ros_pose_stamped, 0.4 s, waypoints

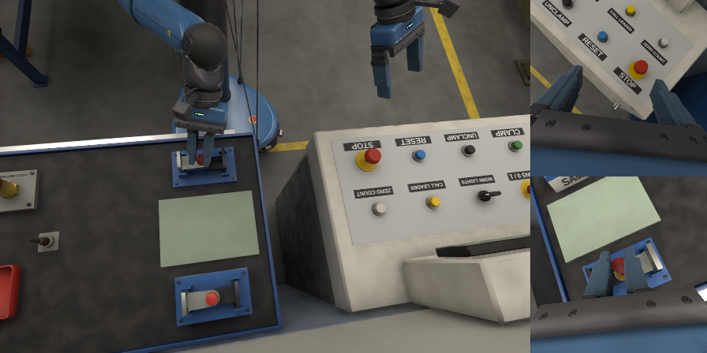R 494 -197 88, 58 -33 -74, -50 -87 0, 20. L 511 244 194, 61 22 -76, 34 -94 0, 94. Base. Camera 721 -206 676, -23 20 -95, 39 92 10
right_pose: {position: {x: 0.4938, y: -0.1971, z: 0.0884}, orientation: {x: 0.901, y: -0.241, z: 0.348, w: 0.093}}
right_gripper: {position: 0.0200}
left_pose: {position: {x: 0.5106, y: 0.2438, z: 0.1939}, orientation: {x: -0.925, y: -0.162, z: -0.338, w: 0.060}}
left_gripper: {position: 0.0940}
base: {forward: 0.0000, left: 0.0000, turn_left: 0.000}

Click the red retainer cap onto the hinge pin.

right_pose: {position: {x: 0.4890, y: -0.1943, z: 0.0866}, orientation: {x: 0.902, y: -0.242, z: 0.346, w: 0.093}}
right_gripper: {position: 0.0000}
left_pose: {position: {x: 0.5111, y: 0.2437, z: 0.1937}, orientation: {x: -0.925, y: -0.162, z: -0.338, w: 0.060}}
base: {forward: 0.0000, left: 0.0001, turn_left: 0.000}
